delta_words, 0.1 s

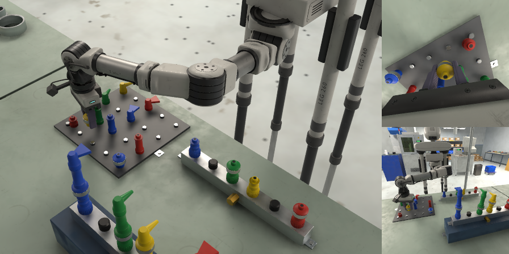R -298 913 1028, 0 100 -2, -54 2 84, 34. Base. Camera 966, 0 67 74, 100 0 0

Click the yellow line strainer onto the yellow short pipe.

R right 36 up 28 near 21 ccw 2 close 33 B500500500
